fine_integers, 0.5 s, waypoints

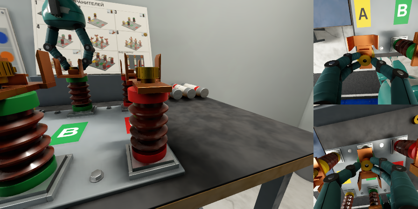R 598 -3 148, 0 -1 -100, -29 -96 1, 21, tips 0 -19 145, 12 18 146, -12 20 146. L 375 179 146, -1 1 -100, -29 -96 -1, 21, tips 0 20 145, 12 -19 147, -12 -18 146. Base. Camera 180 -43 142, 85 -44 -29, -46 -89 0
59781,-332,14764,30987,-4665,40,2108,0,-1923,14494,1152,1764,14621,-1152,2026,14619,37479,17854,14602,-31008,4647,105,2137,0,1973,14496,1152,-1942,14675,-1152,-1806,14616,0,0,0

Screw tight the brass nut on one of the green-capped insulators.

59762,-309,14980,30989,-4697,39,2428,0,-2033,14480,1152,1973,14620,-1151,2053,14618,37483,17844,14610,-31067,4292,97,2591,0,2195,14497,1152,-2178,14681,-1151,-2135,14627,4,7,0
